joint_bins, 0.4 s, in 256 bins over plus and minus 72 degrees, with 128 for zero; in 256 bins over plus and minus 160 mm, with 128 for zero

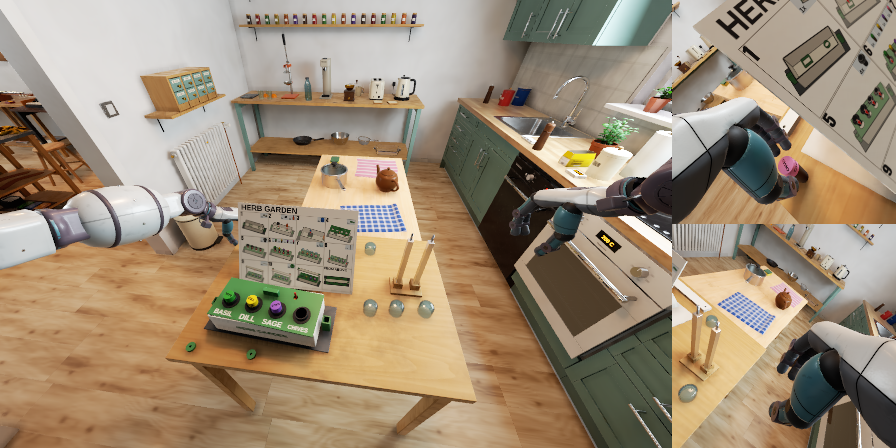R joints 109 85 -90 122 74 -60 31, 596 -403 343, 0 0 -100, 98 18 0, 45, tips 21 25 153, 34 90 155, 9 91 155. L joints 91 63 -98 77 108 -34 -32, 766 468 83, 0 0 -100, -83 55 0, 43, tips 22 -26 153, 33 -89 155, 9 -90 155. Torso joints 529. Base. Camera 161 10 714, 75 9 -65, 12 -99 0

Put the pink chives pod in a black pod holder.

128 128 128 128 128 128 128 97 128 128 128 128 128 128 128 128 128 127 128 128 128 128 129 127 83 128 125 128 128 131 128 128 130 128 128 128 128 128
